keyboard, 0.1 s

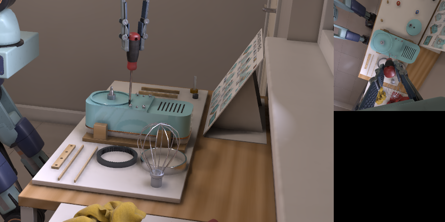R -68 338 1390, -1 100 0, 88 1 47, 31. Base. Camera 1366, 2 35 93, 100 -6 0

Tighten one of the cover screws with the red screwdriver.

> a1 e7 x9
